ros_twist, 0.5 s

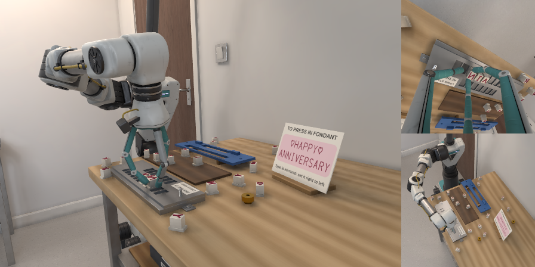R 704 -268 42, -23 9 -97, -97 -4 23, 26, tips 0 -19 199, 17 10 200, -16 10 200. Camera 1302 -502 268, -84 52 -19, 53 85 -4

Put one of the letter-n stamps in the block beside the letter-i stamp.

twist: {linear: {x: -0.014, y: 0.006, z: -0.007}, angular: {x: -0.22, y: -0.41, z: 0.00}}
gripper: {position: 0.023}
thumb: {thumb_x: 0.000, thumb_y: 0.000, thumb_z: 0.000}
index: {index_x: -0.002, index_y: 0.001, index_z: 0.000}
middle: {middle_x: 0.000, middle_y: 0.000, middle_z: 0.000}
